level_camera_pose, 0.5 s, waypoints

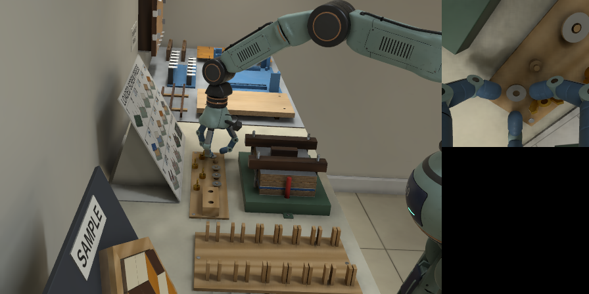R 20 663 1488, -1 100 -2, -98 -1 -21, 36, tips 0 -26 132, 22 13 132, -22 13 132. Base. Camera 671, 3 40 92, 100 -7 0
R505666622499600498402499479036t500500500i500500500m500500500 B500500500

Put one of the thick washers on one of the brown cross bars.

R505669622499600498402499480036
